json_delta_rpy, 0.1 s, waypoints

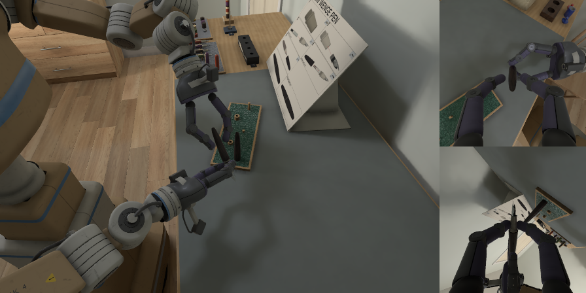R 579 -30 113, 67 72 -20, -64 42 -64, 6, tips 0 -10 146, 0 13 145. L 558 8 157, 37 -56 -74, -71 -69 16, 25, tips 0 21 146, 0 -21 147. Base. Camera 601 -396 560, -7 69 -72, 100 5 -5

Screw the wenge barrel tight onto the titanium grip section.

{"right": {"position": {"x": -0.1, "y": -0.4, "z": 0.1}, "rotation": {"roll": -0.1, "pitch": 0.1, "yaw": -0.2}, "grip": 0.00, "thumb": {"thumb_x": 0.0, "thumb_y": 21.1, "thumb_z": -11.3}, "index": {"index_x": 0.0, "index_y": -27.8, "index_z": -14.7}}, "left": {"position": {"x": 0.1, "y": -0.6, "z": -1.4}, "rotation": {"roll": 0.1, "pitch": -0.1, "yaw": -0.1}, "grip": 0.09, "thumb": {"thumb_x": 0.0, "thumb_y": -6.4, "thumb_z": 0.0}, "index": {"index_x": 0.0, "index_y": 8.0, "index_z": 0.0}}}
